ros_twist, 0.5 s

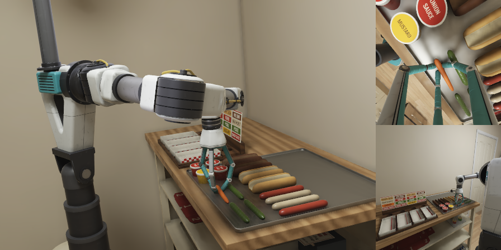R 273 -399 18, 0 0 -100, 1 -100 0, 15, tips 0 -13 199, 15 9 200, -11 4 198. Base. Camera -560 -1188 504, 66 71 -23, 71 -69 -10

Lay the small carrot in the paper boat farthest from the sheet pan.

twist: {linear: {x: -0.001, y: 0.000, z: 0.085}, angular: {x: 0.00, y: 0.00, z: 0.00}}
gripper: {position: 0.000}
thumb: {thumb_x: 0.000, thumb_y: 0.000, thumb_z: 0.000}
index: {index_x: 0.002, index_y: -0.002, index_z: 0.001}
middle: {middle_x: 0.003, middle_y: 0.003, middle_z: 0.000}
cmd_vel: {linear: {x: 0.000, y: 0.000}, angular: {z: 0.000}}
